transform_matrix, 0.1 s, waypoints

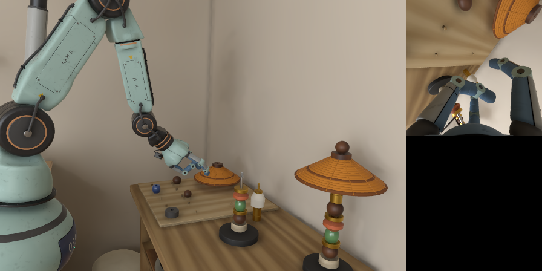R 435 175 948, 70 14 -70, 69 14 71, 55, tips 0 28 102, 34 20 147, -34 20 146. Base. Camera 256 -797 1265, 19 96 -19, 98 -19 3
matrix: -0.200 0.690 0.695 0.435 0.980 0.140 0.143 0.175 0.002 0.710 -0.704 0.948; gripper: 0.055; thumb: 0.000 0.028 0.102; index: 0.034 0.020 0.147; middle: -0.034 0.020 0.146
base: 0.000 0.000 0.000

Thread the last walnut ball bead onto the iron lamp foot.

matrix: -0.386 0.655 0.650 0.418 0.923 0.265 0.281 0.247 0.012 0.708 -0.706 0.928; gripper: 0.056; index: 0.035 0.020 0.147; middle: -0.034 0.019 0.146
